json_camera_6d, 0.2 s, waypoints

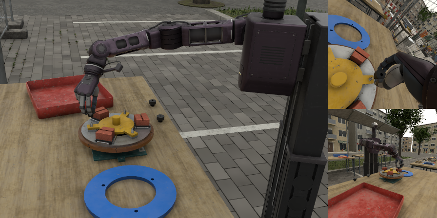R -245 3 1164, -4 91 42, -33 39 -86, 23, tips 12 20 105, 21 55 106, 5 57 105, -8 35 48, -18 35 43. Base. Camera 651, 4 -91 -42
{"arm": {"position": [-0.245, 0.003, 1.164], "rotation": [0.944, 0.171, -0.283, -0.329, 0.386, -0.862], "gripper": 0.023, "thumb": [0.012, 0.020, 0.105], "index": [0.021, 0.055, 0.106], "middle": [0.005, 0.057, 0.105], "ring": [-0.008, 0.035, 0.048], "little": [-0.018, 0.035, 0.043]}, "base": [0.000, 0.000, 0.000]}

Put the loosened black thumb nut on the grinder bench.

{"arm": {"position": [-0.240, -0.003, 1.178], "rotation": [0.939, 0.177, -0.294, -0.341, 0.389, -0.856], "gripper": 0.009, "thumb": [0.014, 0.037, 0.100], "index": [0.018, 0.044, 0.103], "middle": [0.005, 0.048, 0.102], "ring": [-0.009, 0.036, 0.047], "little": [-0.018, 0.035, 0.043]}, "base": [0.000, 0.000, 0.000]}
